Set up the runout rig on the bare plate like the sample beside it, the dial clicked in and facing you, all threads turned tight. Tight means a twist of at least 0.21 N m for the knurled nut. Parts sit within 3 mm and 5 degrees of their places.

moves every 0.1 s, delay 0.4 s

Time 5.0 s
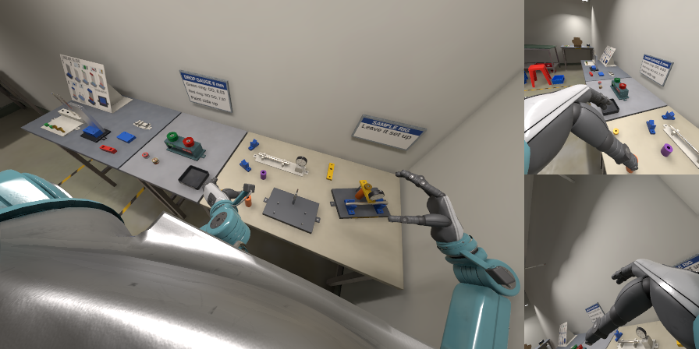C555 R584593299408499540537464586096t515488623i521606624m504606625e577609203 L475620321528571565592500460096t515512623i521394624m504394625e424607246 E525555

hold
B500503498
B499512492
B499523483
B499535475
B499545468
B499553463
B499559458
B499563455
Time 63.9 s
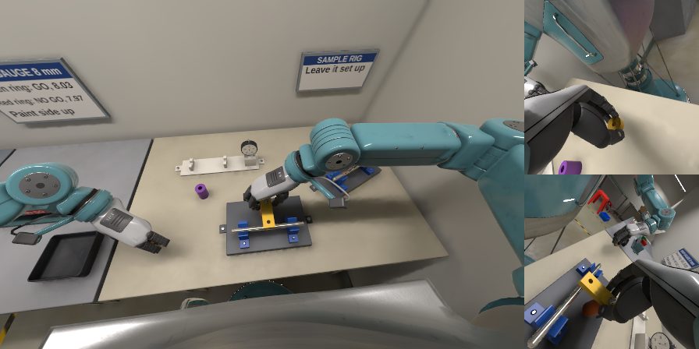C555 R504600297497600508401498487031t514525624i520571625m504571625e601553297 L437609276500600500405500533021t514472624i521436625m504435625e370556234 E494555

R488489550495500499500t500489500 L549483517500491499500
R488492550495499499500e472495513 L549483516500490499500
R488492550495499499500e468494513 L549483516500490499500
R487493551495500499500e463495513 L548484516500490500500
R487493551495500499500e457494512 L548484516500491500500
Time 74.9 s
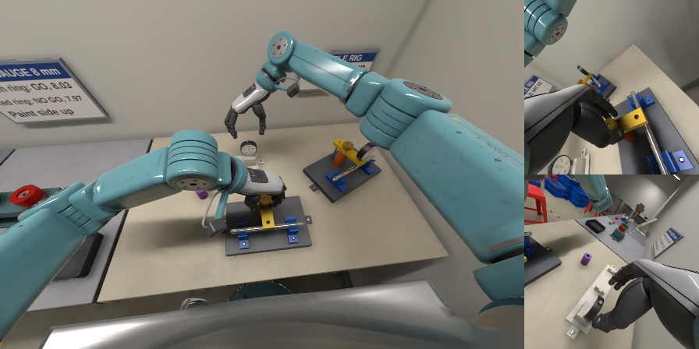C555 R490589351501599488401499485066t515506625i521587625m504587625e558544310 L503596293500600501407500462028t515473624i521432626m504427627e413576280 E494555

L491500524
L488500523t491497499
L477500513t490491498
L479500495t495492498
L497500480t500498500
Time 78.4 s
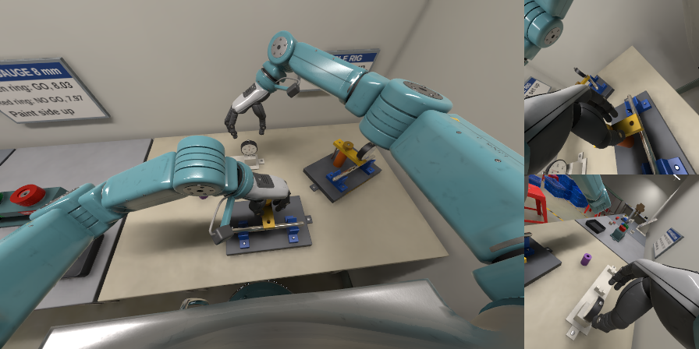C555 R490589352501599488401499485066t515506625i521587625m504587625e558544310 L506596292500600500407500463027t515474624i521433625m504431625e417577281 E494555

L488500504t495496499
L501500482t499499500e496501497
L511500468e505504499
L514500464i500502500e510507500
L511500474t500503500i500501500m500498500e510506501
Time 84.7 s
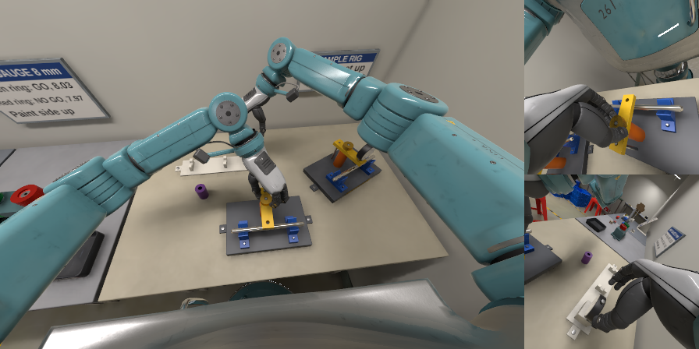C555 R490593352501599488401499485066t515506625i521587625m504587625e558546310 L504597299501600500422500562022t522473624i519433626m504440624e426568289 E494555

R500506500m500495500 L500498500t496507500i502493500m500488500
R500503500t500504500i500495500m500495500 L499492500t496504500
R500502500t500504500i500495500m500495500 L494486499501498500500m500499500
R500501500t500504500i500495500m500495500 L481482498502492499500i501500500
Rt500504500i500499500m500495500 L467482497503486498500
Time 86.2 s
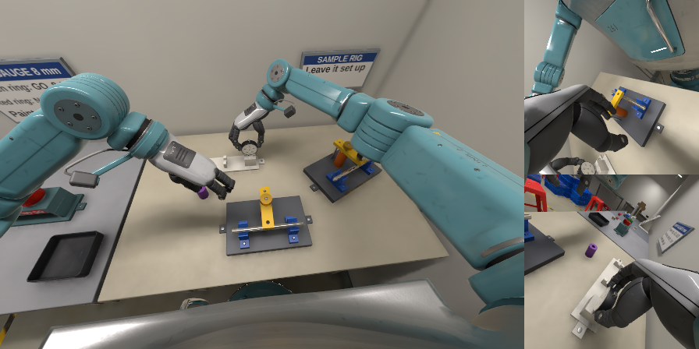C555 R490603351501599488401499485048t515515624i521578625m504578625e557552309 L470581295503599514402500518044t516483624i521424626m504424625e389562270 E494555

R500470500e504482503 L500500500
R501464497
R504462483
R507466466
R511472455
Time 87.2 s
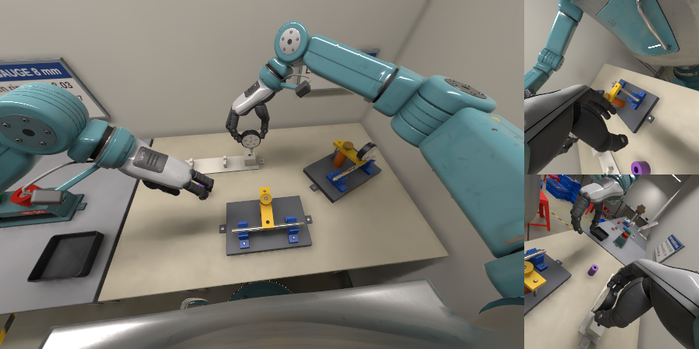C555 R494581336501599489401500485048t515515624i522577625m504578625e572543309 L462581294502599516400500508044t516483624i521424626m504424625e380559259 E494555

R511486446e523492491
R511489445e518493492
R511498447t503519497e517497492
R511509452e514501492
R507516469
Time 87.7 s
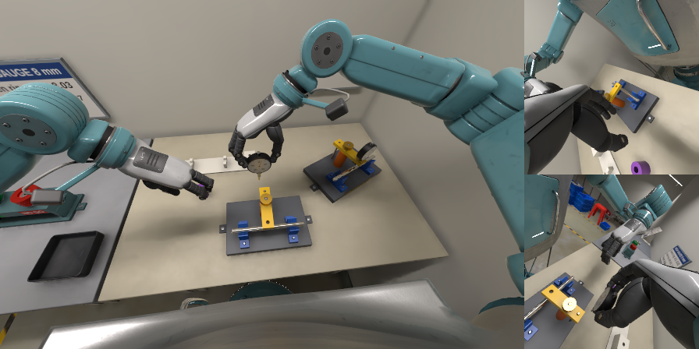C555 R500573308501599489401500485048t515515624i522577625m504578625e590539305 L462581294502599516400500508044t516483624i521424626m504424625e380559259 E494555

R503517487
R500512497
R500506500
R500502499
hold
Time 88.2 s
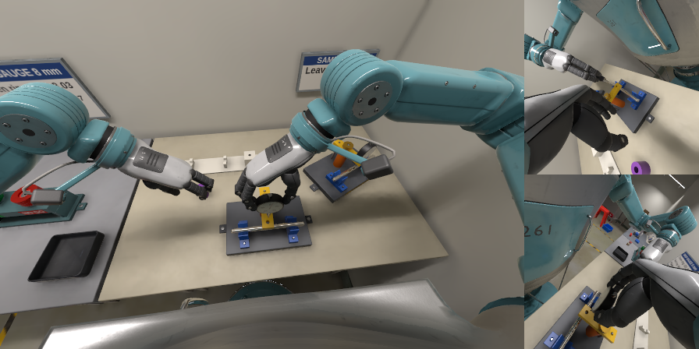C555 R505576286501599489401500485048t516514624i522577625m504577625e598538301 L462581295501599516400500508044t516483624i521424626m504424625e380559259 E494555

R500500500
Rt500520496
Rt500522496i499486498
R499501500t501523496i499485498m500492498
R499503501500499500500
R499506501
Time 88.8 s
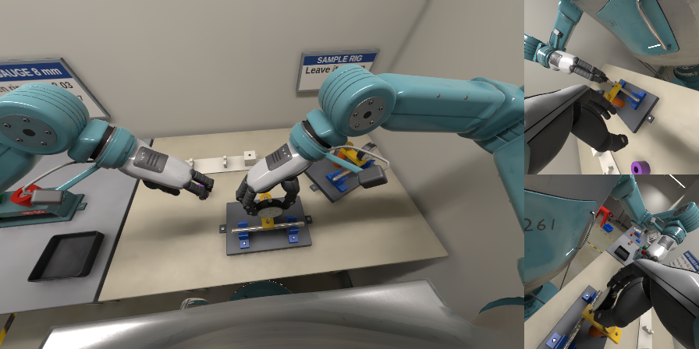C555 R505578285501599488401499485048t516514624i522577625m504577625e599540300 L462581295501599516400500508044t516483624i521424626m504424625e380559259 E494555

R500509500
R500511500501500500500
R500511500
R500510500
R500508500
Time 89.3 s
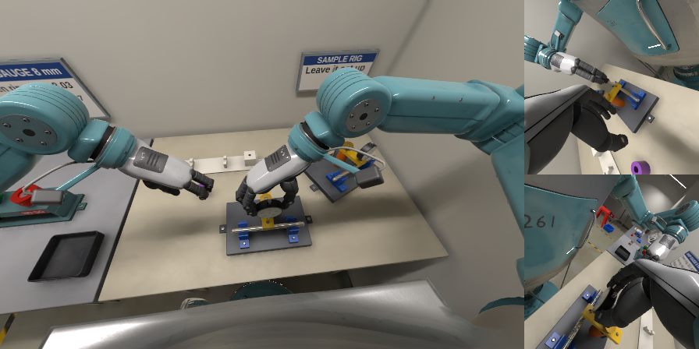C555 R505580285501599488401499484048t515515624i521577626m503577625e598541301 L462581295501599516400500508044t516483624i521424626m504424625e380559259 E494555

R500507500
R501507500
R501506500
R501505500
R500505500
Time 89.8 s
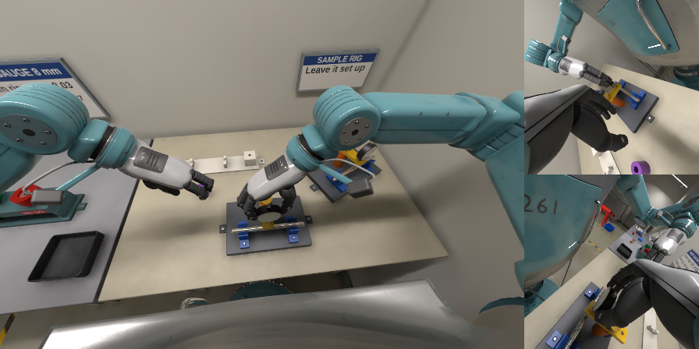C555 R505585285501599489401500484048t515515624i521577626m503577625e599544300 L462581295501599516400500508044t516483624i521424626m504424625e380559259 E494555

R500506500
R500507500
R500509501
R500510500
R500511500
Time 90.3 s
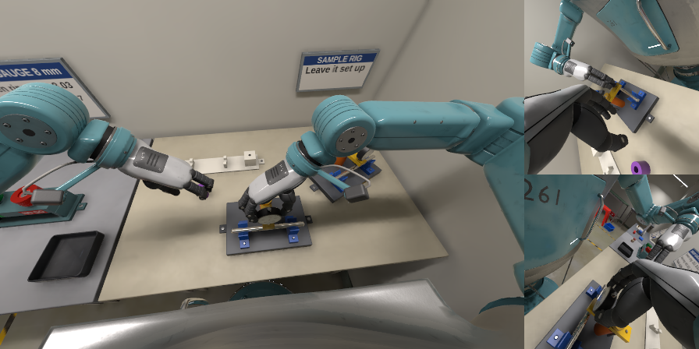C555 R505589285501599489401499484048t515515624i521577626m503577625e599546300 L462581295501599516400500508044t516483624i521424626m504424625e380559259 E494555

R500511500
hold
R501508500
R501504500
R501501500
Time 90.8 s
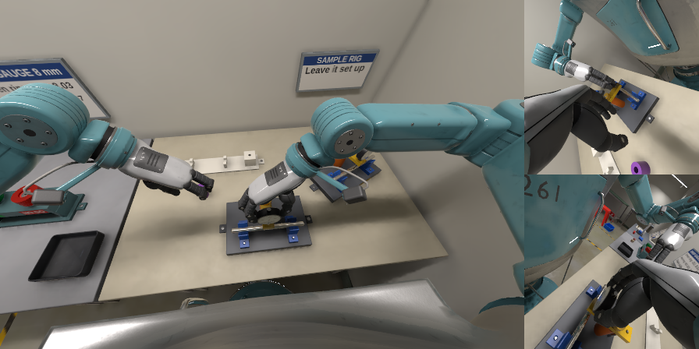C555 R504589286501599489401499484047t516514624i522577625m503576625e599547300 L462581295501599516400500508044t516483624i521424626m504424625e380559259 E494555

R501498500
R500497500
R500496500
L500500500
hold
hold
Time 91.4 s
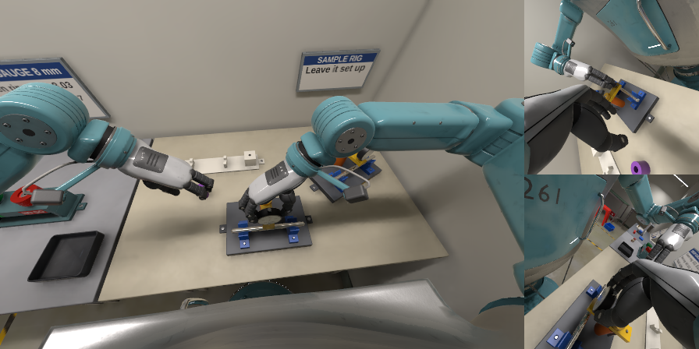C555 R505589285502599489401500484047t516515624i522578626m503576625e599546300 L462581294501599516400500508044t516483624i521424626m504424625e380559259 E494555

R500498500t500511499i499492499m501496499
R500500500t501500500i500499500m500499500
Rt500499500i500501500m500501500
Rt500499500i500502500m500502500
R500499500t500499500i500502500m500503500
R500498500t500498500i500503500m500503500
R500492501t499493500i500507500m500508500e500491502
R501486505501501500500m501508500
R503482517505505500500
R505481530510510501500m501502500
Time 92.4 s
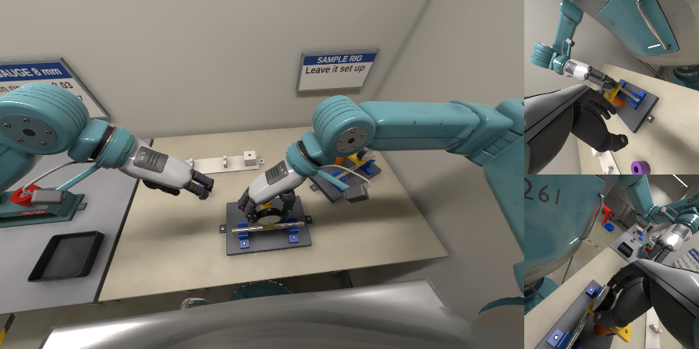C555 R505588285501599489401499484052t516513625i522580626m503579625e599546300 L462581295501599516400500508044t516483624i521424626m504424625e380559259 E494555

R506483538513512501500
R506485541514513500500
R506486543514513499500
R506486543514513499500t500501500
R506487542514513499500
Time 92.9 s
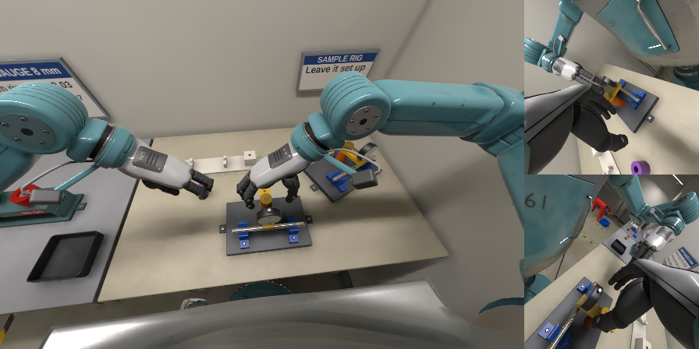C555 R506581292500600496400500491066t515506625i522587626m504587625e601540299 L462581294501599516400500508044t516483624i521424626m504424625e380559259 E494555

R505489540513512498500e498489501
R504496531510509498500
R502503520506505499500
R501505509503502499500
hold
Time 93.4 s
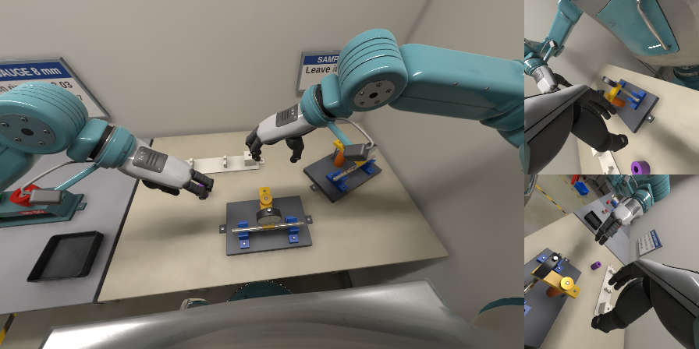C555 R509573316503598521401500515066t515506625i522587626m504587625e603535298 L462581294501599516400500508044t516483624i521424626m504424625e380559259 E494555

R500500500
hold
hold
hold
hold
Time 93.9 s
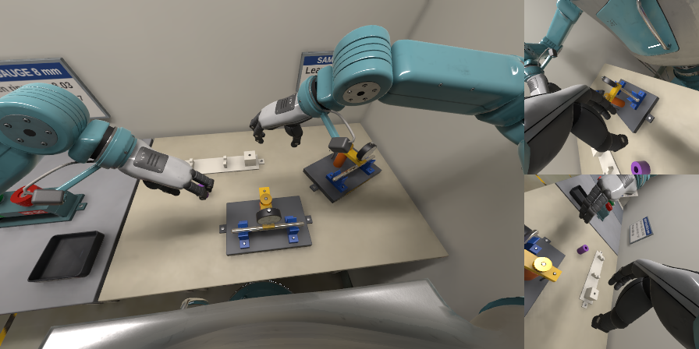C555 R510573326508595530403500524066t515506625i522587626m504587625e602534299 L462581295501599516400500508044t516483624i521424626m504424625e380559259 E494555

hold
hold
hold
hold
hold
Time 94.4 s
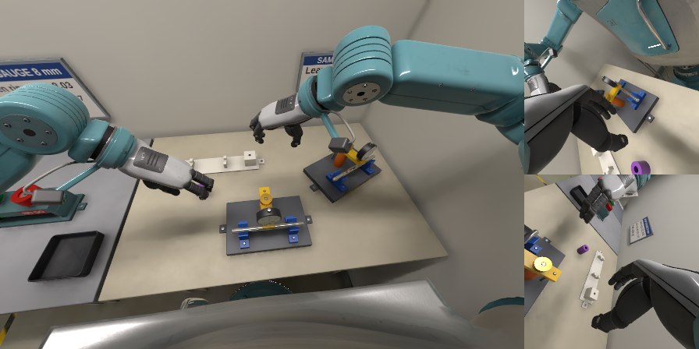C555 R510573326508595530403500524066t515506625i522587626m504587625e602534299 L462581295501599516400500508044t516483624i521424626m504424625e380559259 E494555

hold
hold
hold
hold
hold
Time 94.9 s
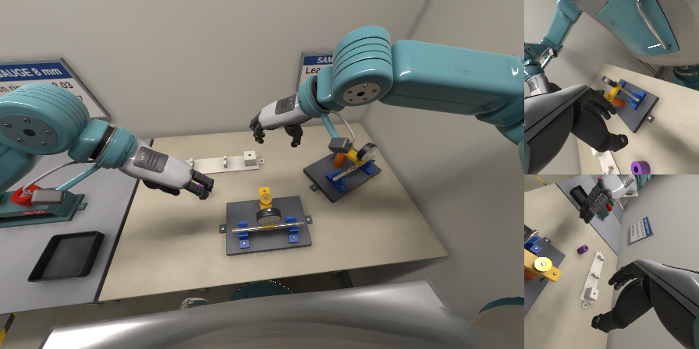C555 R510573326508595530403500524066t515506625i522587626m504587625e602534299 L462581295501599516400500508044t516483624i521424626m504424625e380559259 E494555

done
